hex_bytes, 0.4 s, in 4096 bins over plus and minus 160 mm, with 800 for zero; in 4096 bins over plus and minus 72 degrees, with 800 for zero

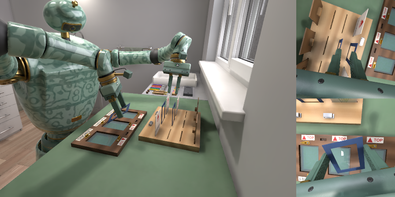R -99 270 611, 34 94 5, -2 6 -100, 75. L 112 208 683, -14 93 -34, -97 -6 23, 20. Base. Camera 377, 1 34 94, 100 -2 0

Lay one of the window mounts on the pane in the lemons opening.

4B3A5A8267955EC92C58779C7848EA8317EC868D08800800800
